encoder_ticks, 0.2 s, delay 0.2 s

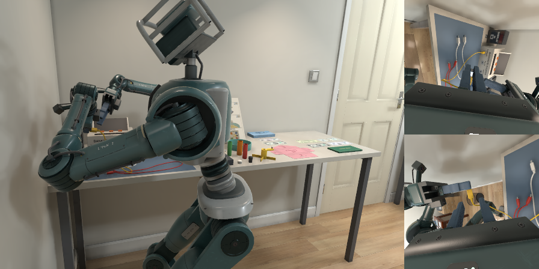R joints 52 86 -39 122 -51 63 -161, 376 -224 244, 19 76 -63, 29 -65 -70, 35. L joints 66 2 -59 104 56 -80 96, 414 -167 218, 26 -66 -71, 7 -72 69, 7. Torso joints 325. Base. Camera 57 863 460, -8 -97 -24, -100 7 3
2634,3022,1604,3441,1464,2766,219,35,2803,2076,1382,3235,2687,1134,3141,7,325,0,0,2048

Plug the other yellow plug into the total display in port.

2635,2993,1600,3453,1437,2756,242,35,2803,2076,1382,3234,2688,1134,3141,0,325,0,0,2048
